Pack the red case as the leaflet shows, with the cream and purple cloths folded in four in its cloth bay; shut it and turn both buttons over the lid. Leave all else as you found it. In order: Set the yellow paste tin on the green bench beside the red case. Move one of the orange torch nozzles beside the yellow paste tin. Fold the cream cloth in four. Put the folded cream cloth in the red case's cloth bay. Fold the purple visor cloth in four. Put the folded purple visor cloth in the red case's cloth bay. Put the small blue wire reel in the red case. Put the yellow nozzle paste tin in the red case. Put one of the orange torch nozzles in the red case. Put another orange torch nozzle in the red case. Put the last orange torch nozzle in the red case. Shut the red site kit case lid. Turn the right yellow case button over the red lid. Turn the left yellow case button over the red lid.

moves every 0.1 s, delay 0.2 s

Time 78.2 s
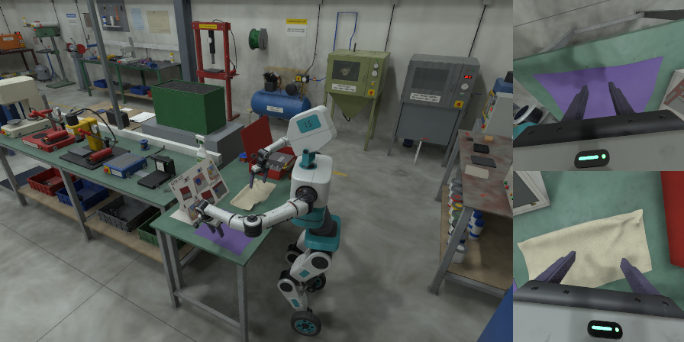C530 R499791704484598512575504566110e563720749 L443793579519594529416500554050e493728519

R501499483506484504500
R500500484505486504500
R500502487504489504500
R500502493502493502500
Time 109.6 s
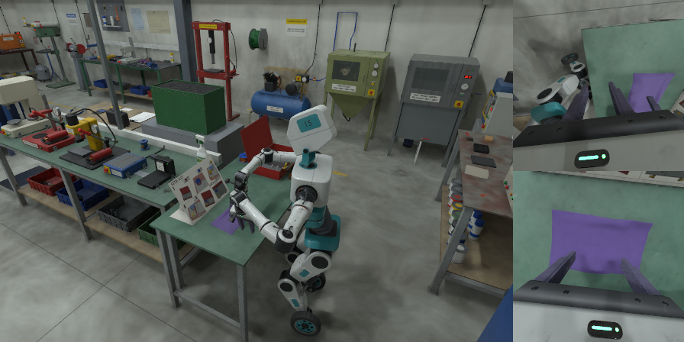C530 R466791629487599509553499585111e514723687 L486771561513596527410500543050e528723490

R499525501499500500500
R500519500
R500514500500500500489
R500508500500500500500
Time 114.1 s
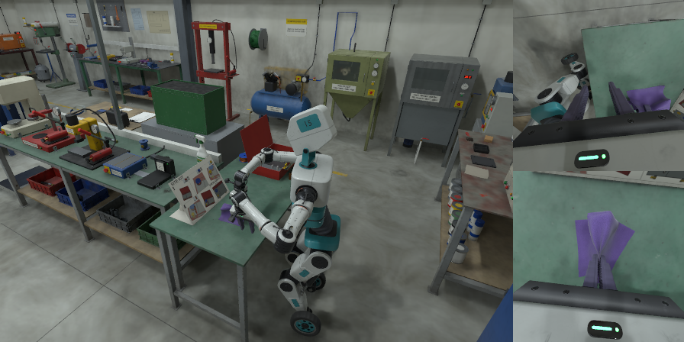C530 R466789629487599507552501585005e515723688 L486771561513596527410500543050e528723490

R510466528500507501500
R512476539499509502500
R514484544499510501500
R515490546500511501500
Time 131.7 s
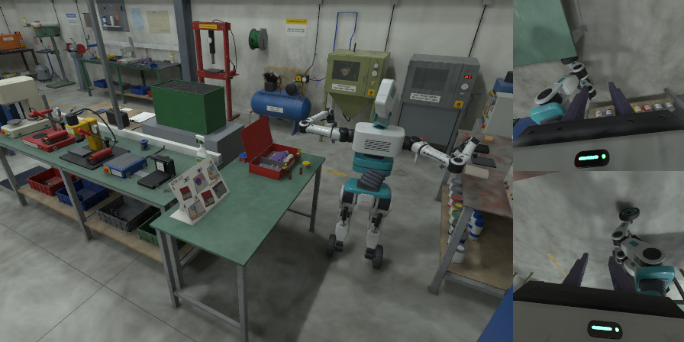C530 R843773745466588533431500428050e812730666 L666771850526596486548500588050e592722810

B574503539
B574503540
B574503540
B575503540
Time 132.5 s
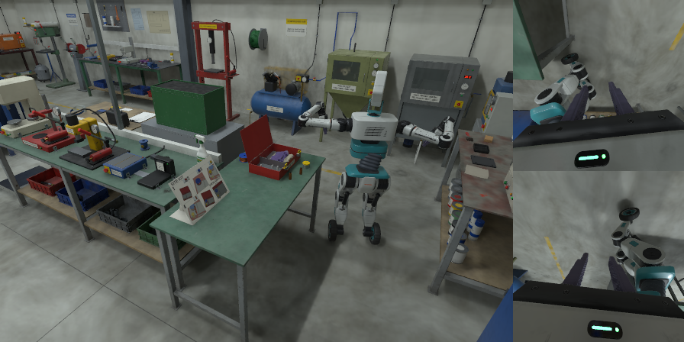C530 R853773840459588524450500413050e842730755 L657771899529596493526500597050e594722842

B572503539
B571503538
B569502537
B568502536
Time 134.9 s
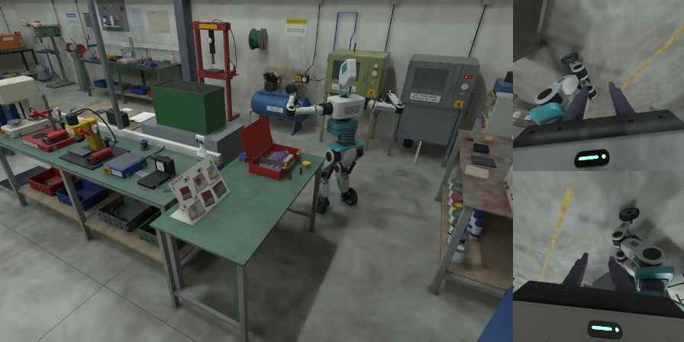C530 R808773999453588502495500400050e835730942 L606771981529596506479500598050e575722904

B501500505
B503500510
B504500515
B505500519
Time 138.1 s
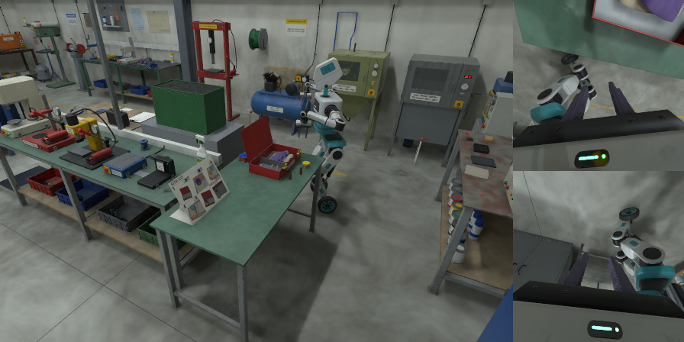C530 R625773999484588455594500466050e709730999 L602771869502595530400500509050e663722817

B520501587
B520501586
B520502585
B520502585
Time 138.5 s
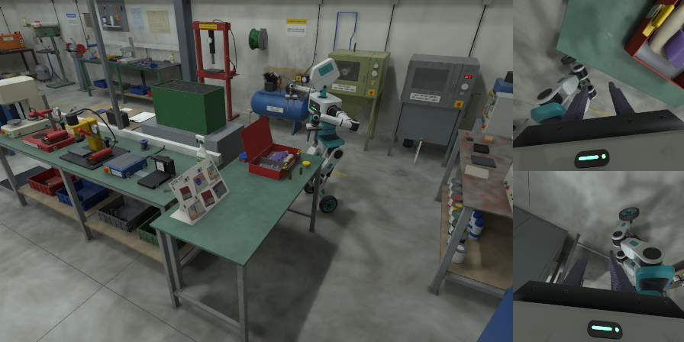C530 R587773999497588453600500492050e668730999 L619771850494595529402500482050e691722816

B520501584
B520501583
B519501581
B518502579
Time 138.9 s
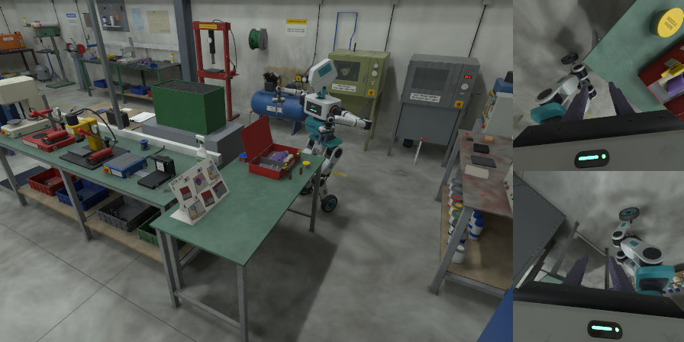C530 R556773999509588453598500518050e627730999 L639771837487595527410500457050e718722823

B518502578
B518501576
B517501574
B517501571
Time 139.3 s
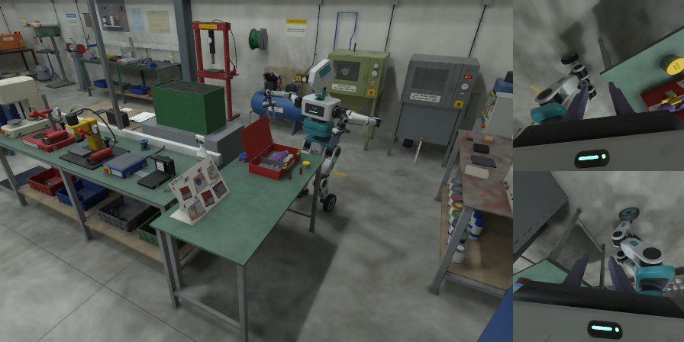C530 R535773992520588457591500541050e593730999 L661771829481595523422500437050e741722835

B516501569
B515501566
B515501564
B514501561
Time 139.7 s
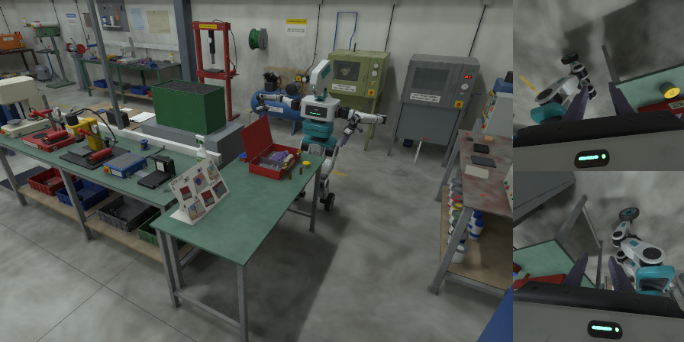C530 R523773959529588462580500560050e566730999 L681771827477595518438500422050e758722851

R500500500 B514500557
B513500554
B512501551
B511501547
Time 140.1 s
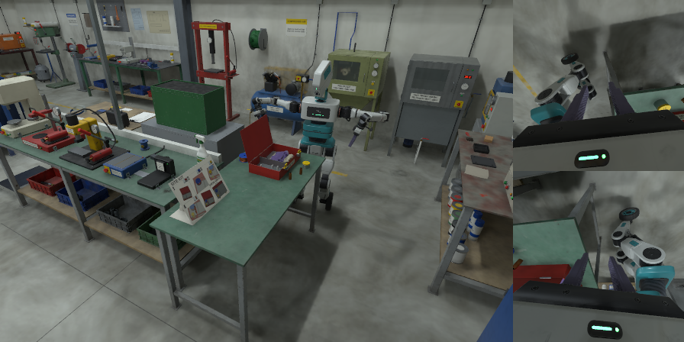C530 R519773930535588468568500573050e548730999 L698771829474595514453500412050e770722866

L500500500 B510500543
B509500540
R499501501 B508500537
R500500501 B508500533
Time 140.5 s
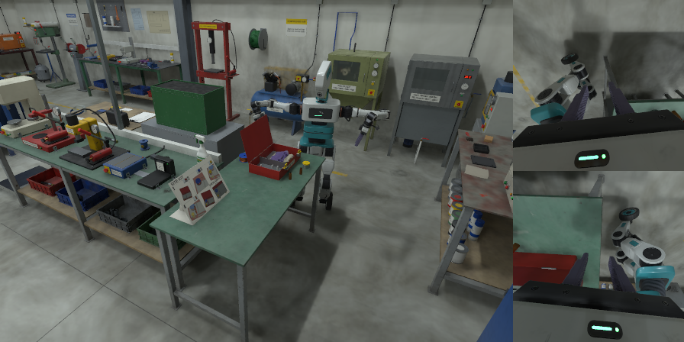C530 R519773908539588473557500582050e537730988 L711771833472595510466500406050e777722880

B507500528
B506501524
L500500499 B505501520
B504500516
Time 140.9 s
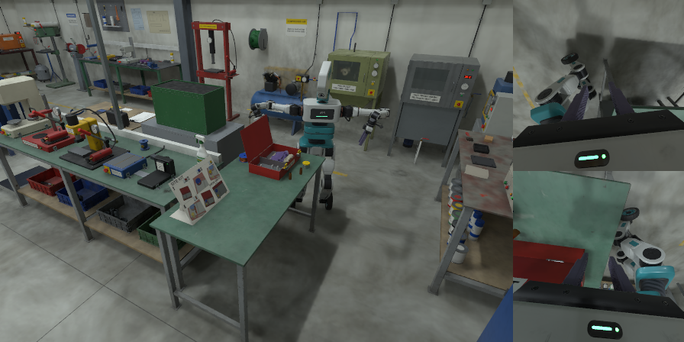C530 R521773893541588477549500587050e531730973 L719771836471595507475500403050e781722890

R500500501 L499500500 B502500512
B501500508
hold
hold
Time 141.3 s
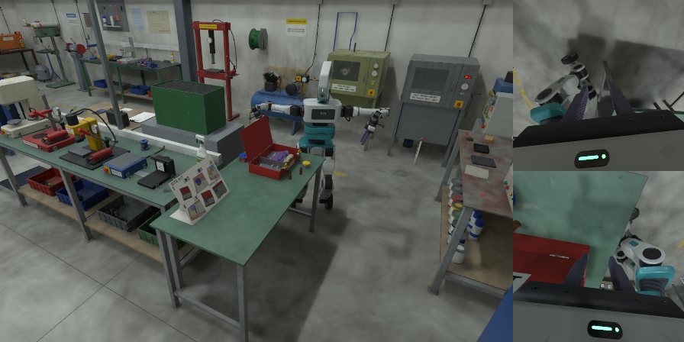C530 R523773886542588479544500590050e528730965 L723771838471596506480500402050e782722896

hold
hold
hold
R493502498498503500540
R484505497496507500540
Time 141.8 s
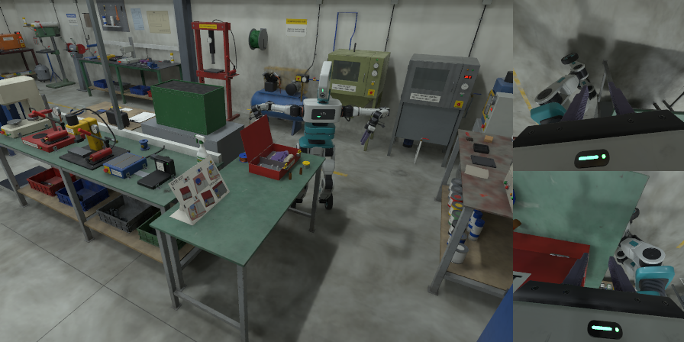C530 R523773885542588479544500590050e528730965 L723771838471596506480500402050e782722896

R475515494495510500540
R469524489494512500540
R468526479494512500540
R470525469495510500540e488511484
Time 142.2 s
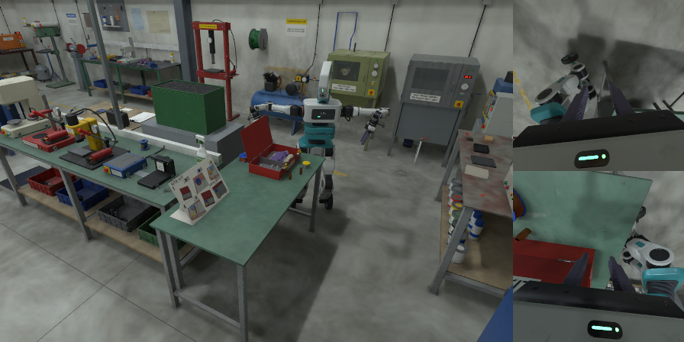C530 R517776884540587471552504585050e529731966 L723771838471595506480500402050e782722896

R474521460497508500537e481509475
R477518455498507499500e479503471
R480514453499506499500e477499465
R481512452500505499500e478497462
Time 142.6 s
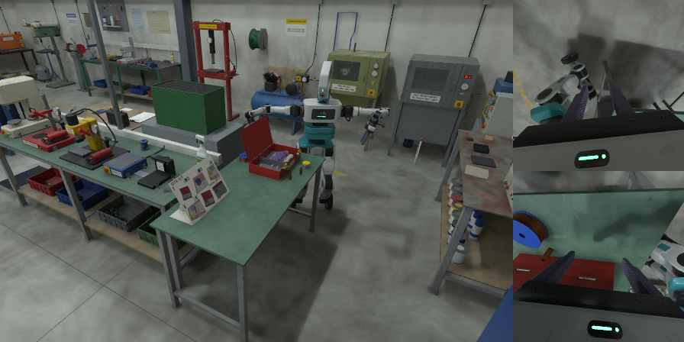C530 R504787872536584459565509576123e524736959 L723771838471596506480500402050e782722896

R479509452500505500500
R475505454501507500500
R468497460503509500500
R462490467504511501500
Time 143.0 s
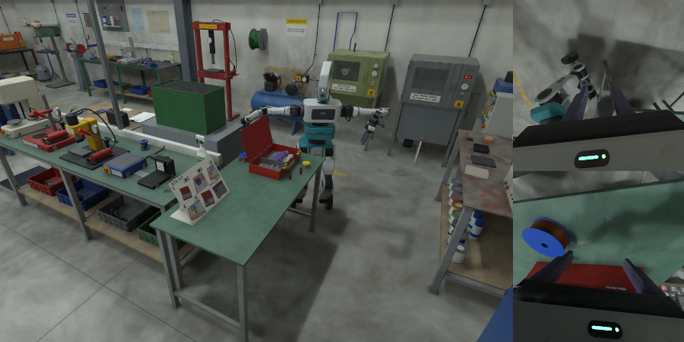C530 R494792852535583456571508570123e514734943 L723771838471596506480500402050e782722896

R459485477505513501500
R459484485506514501500
R469494486506512501500
R482505486504508500500
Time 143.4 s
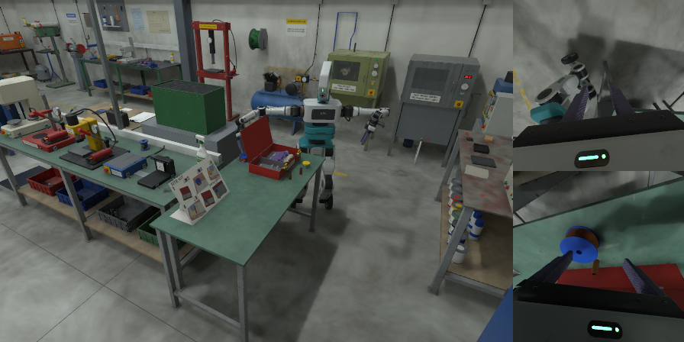C530 R479789838528585456581503559123e509728924 L723771838471596506480500402050e782722896

R491507490502504500500
R497503497501502501500
hold
R500499500
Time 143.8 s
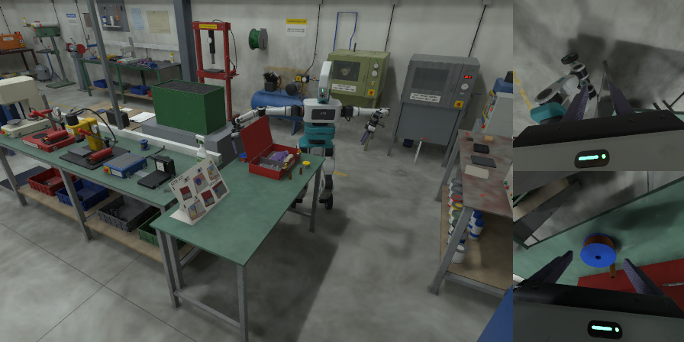C530 R469789833524588459588499548123e508725913 L723771838471596506480500402050e782722896

hold
hold
R504510496
R506520492
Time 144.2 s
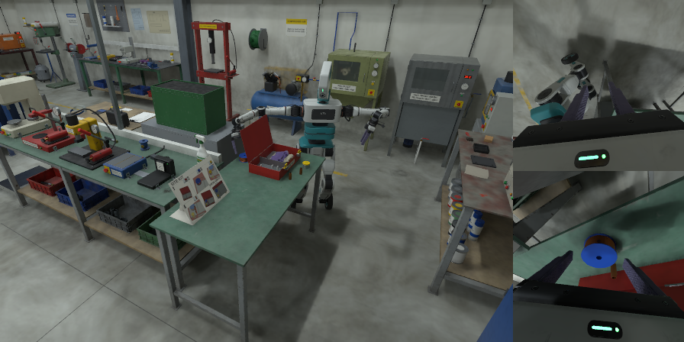C530 R469789833522588459588500548123e508725913 L723771838471596506480500402050e782722896

R506523491
R505520492
R505518492
R504516493
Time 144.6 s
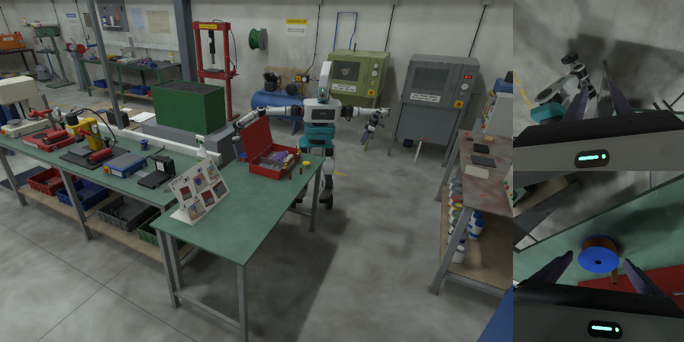C530 R471797829522588459588500548123e508725911 L723771838471596506480500402050e782722896

R503510496
hold
R500500500
R499500500500500500460
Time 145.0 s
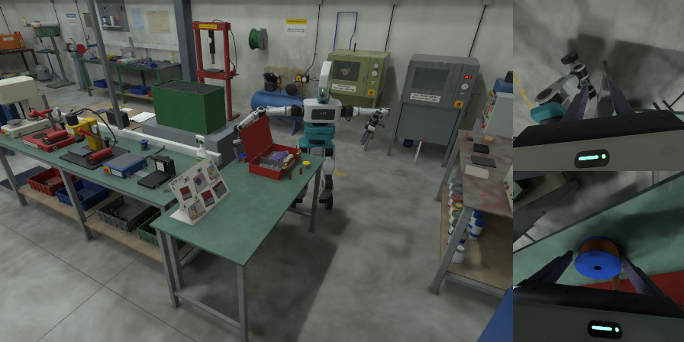C530 R473802827522588459588500548123e508726909 L723771838471596506480500402050e782722896

R500500500500500500460
R500500500500500500460
R500500500500500500460
R500500500500499500490
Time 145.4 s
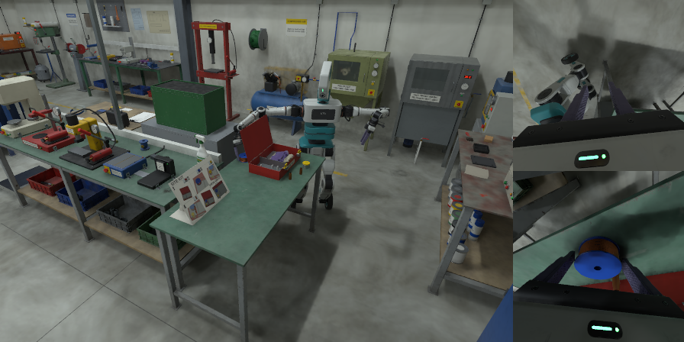C530 R473802827522588459588500548102e508726909 L723771838471596506480500402050e782722896

R500500500500500500490
R500498500500500500490
R500486500
R498471500500501499500
R494455500498505499500
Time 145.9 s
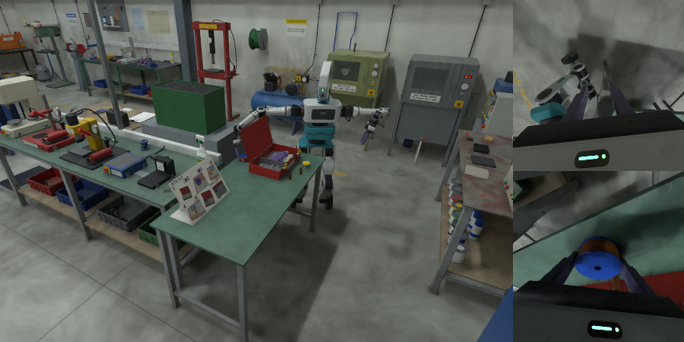C530 R473802827522588459588500548098e508726909 L723771838471596506480500402050e782722896

R489445504499509500500
R487443505499511500500
R486443505499512500500
R486444505499512500500
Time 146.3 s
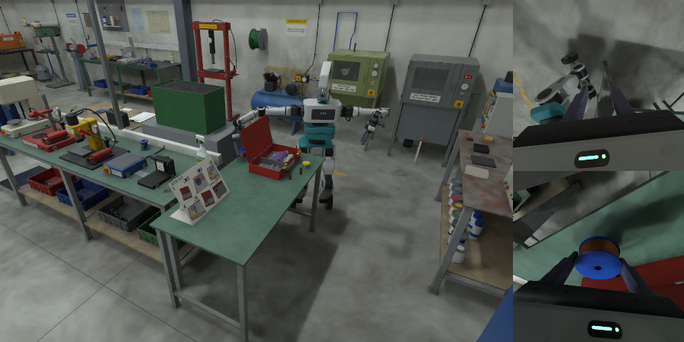C530 R470787829520589458591500542098e508725912 L723771838471596506480500402050e782722896

R486443505499512500500
R486443505499512500500
R486443504499512500500
R487444503499513500500
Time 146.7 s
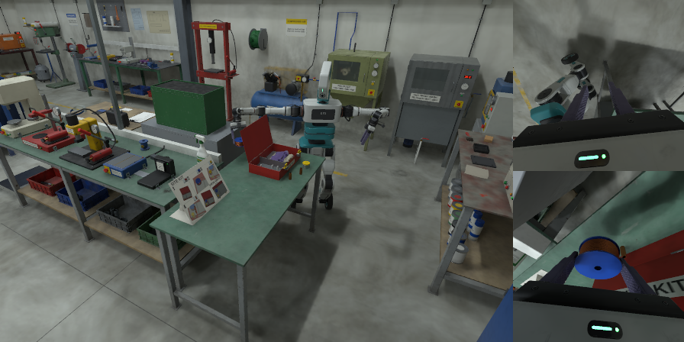C530 R463764831512589456597500524098e508723912 L723771838471596506480500402050e782722896

R488443502499514500500e504475479
R491442499500514500500e507467477
R495439495499516500500e509462476
R502442488499517500500
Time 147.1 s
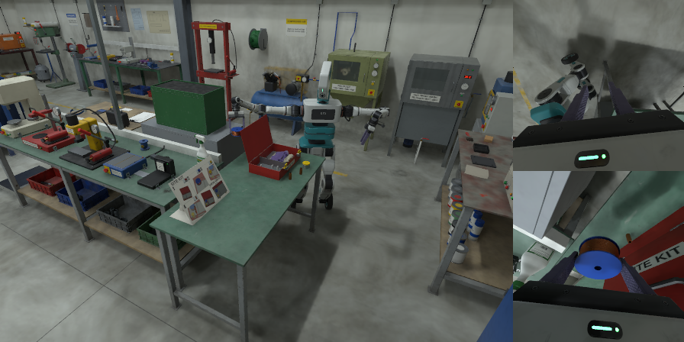C530 R457742834504589454600499505098e508716904 L723771838471596506480500402050e782722896

R507447483500518501500
R514452476500518501500
R521458471499518500500
R527466466499518500500
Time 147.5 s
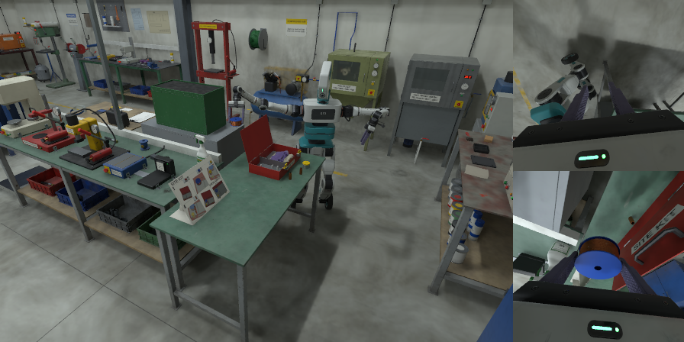C530 R456719830493589455598498479098e513701894 L723771838471596506480500402050e782722896

R531473463499518499500
R534481461498516499500
R535486461498515499500
R536491462498514499500
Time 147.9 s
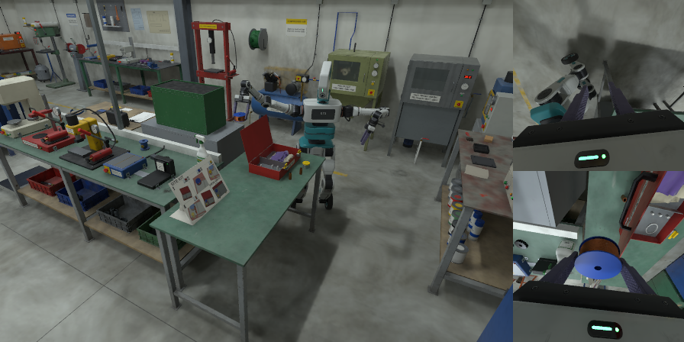C530 R468705813480589459587496450098e521693883 L723771838471596506480500402050e782722896

R537494462498514499500
R537498463499515500500
R536502465499517500500
R534508468498518500500
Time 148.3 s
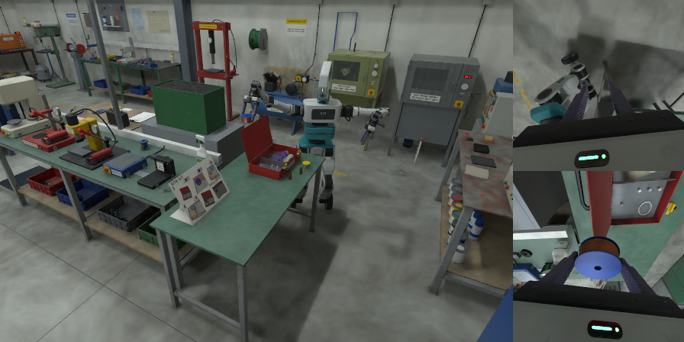C530 R481703798474589462575494434098e526691875 L723771838471596506480500402050e782722896

R531513472499518500500
R527519477499518500500
R524524482499518500500
R519529488500518500500
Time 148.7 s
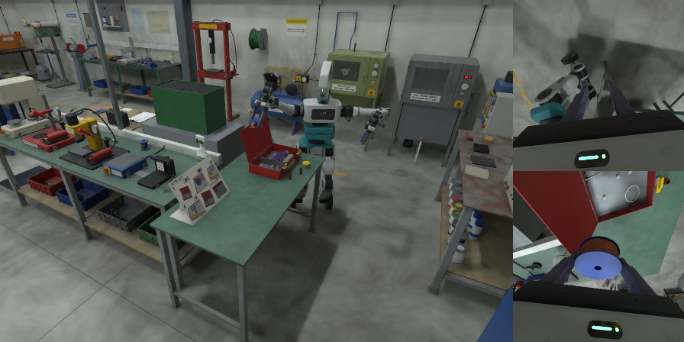C530 R496708783465589470555493417098e535690864 L723771838471596506480500402050e782722896

R515534494501518500500
R511539499501518501500
R507543504501519501500
R503547508501518500500
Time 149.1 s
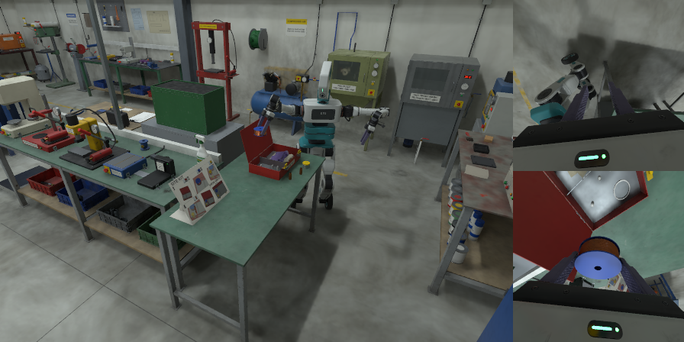C530 R504723776458589481530494405098e539696856 L723771838471596506480500402050e782722896

R502549511501517500500
R501549512502517500500
R501549512502517500500
R502549511502516500500
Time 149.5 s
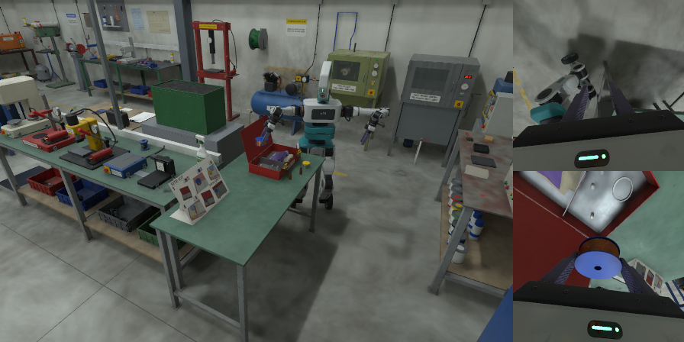C530 R506745779454588495503496400098e537706855 L723771838471596506480500402050e782722896

R501549511502515500500
R501548510501513500500
R502546508501511500500
R502537506501508500500
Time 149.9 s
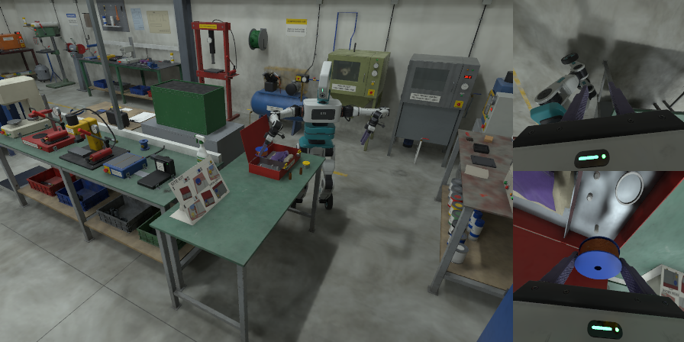C530 R506768783455589509478499402098e537717852 L723771838471596506480500402050e782722896

R502525503500504501500
R501511501500502501500
hold
R501496501500500500500
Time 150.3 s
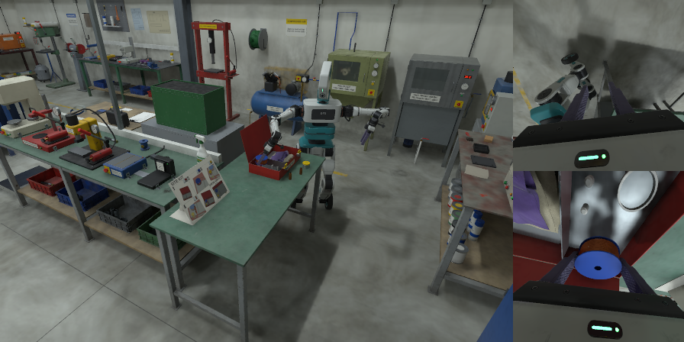C530 R506786786456588516466500406098e538725851 L723771838471596506480500402050e782722896

hold
hold
R501496500
hold
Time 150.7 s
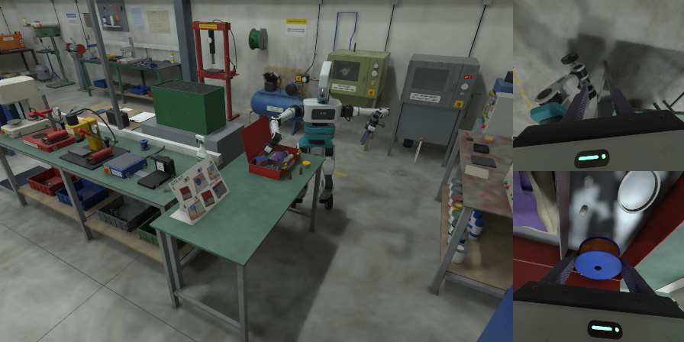C530 R506788786456588516466500406098e538725851 L723771838471596506480500402050e782722896

R500497501
R497500502
R497503503
R499504502
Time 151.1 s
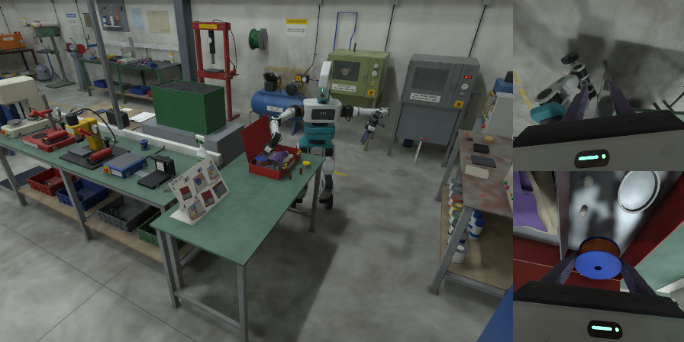C530 R506788786456588516466500406098e538725851 L723771838471596506480500402050e782722896

R501505500
R501506500
R501509500
R501512500
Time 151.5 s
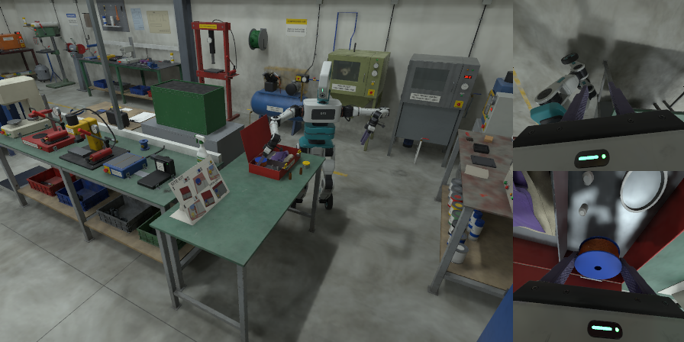C530 R505791787456588516465500406098e538727851 L723771838471596506480500402050e782722896

R501512500
R501511500
R501509500
hold
